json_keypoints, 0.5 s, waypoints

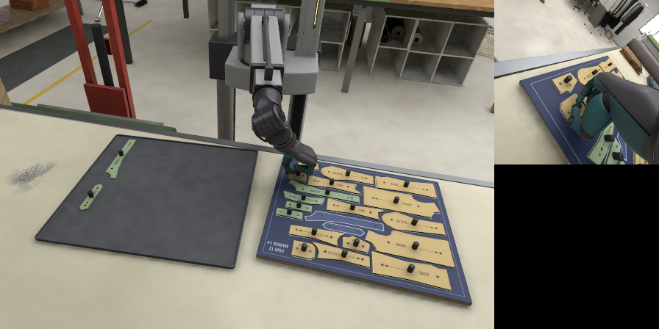R 533 173 22, 1 -1 -100, -31 95 -1, 0, tips 18 35 104, 19 59 104, 7 33 78, -9 30 70, -17 31 63. Base. Camera 1341 106 685, -78 -8 -62, -14 99 4
{"arm": {"points": [532.2, 174.0, 142.0, 536.2, 163.4, 22.2, 530.1, 182.4, 21.9], "thumb": [17.9, 35.5, 104.1], "index": [18.7, 58.8, 104.4], "middle": [7.1, 33.4, 78.0], "ring": [-8.5, 29.6, 70.4], "little": [-17.4, 30.8, 62.8]}, "base": [0.0, 0.0, 0.000]}

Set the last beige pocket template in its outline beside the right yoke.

{"arm": {"points": [532.5, 174.4, 140.5, 536.7, 163.6, 20.6, 530.5, 182.8, 20.4], "thumb": [17.9, 36.1, 103.1], "index": [19.8, 55.5, 102.9], "middle": [7.0, 33.6, 77.6], "ring": [-8.6, 29.4, 68.8], "little": [-16.5, 31.3, 63.6]}, "base": [0.1, 0.0, 0.000]}
